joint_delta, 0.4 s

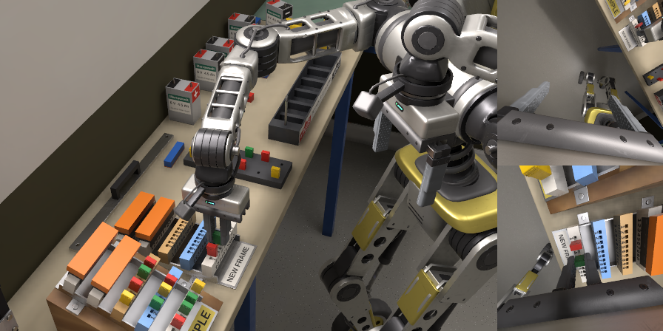R joints 89 -1 -96 59 -87 85 10, 503 45 934, 0 0 -100, 77 -64 0, 17. L joints -4 128 40 112 -42 100 -138, 297 272 1222, 0 0 -100, 0 -100 0, 110. Torso joints 419. Base. Camera 688 782 1735, -24 -73 -64, -95 32 0

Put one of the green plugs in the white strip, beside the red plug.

R486496492489493489494483 L496502500495499499497500 T499
